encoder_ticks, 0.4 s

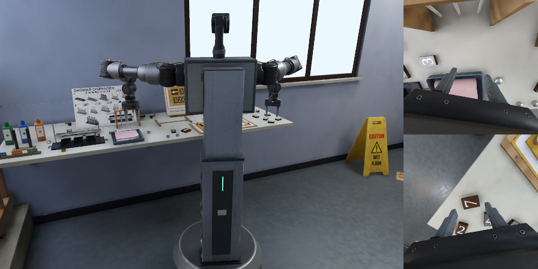R joints 95 44 -125 71 -61 13 138, 576 -468 60, 0 0 -100, 31 95 0, 63. L joints 98 68 -115 94 -73 2 115, 453 538 91, 0 0 -100, -1 -100 0, 63. Torso joints 789. Base. Camera -1429 185 646, 94 -6 -34, -7 -100 -1
3133,2546,628,2854,1352,2200,3614,63,3162,2820,745,3112,1219,2072,3356,63,789,0,0,2048

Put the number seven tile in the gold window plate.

3136,2546,628,2855,1349,2202,3614,63,3136,2868,746,2901,1229,2120,3289,63,787,0,0,2048
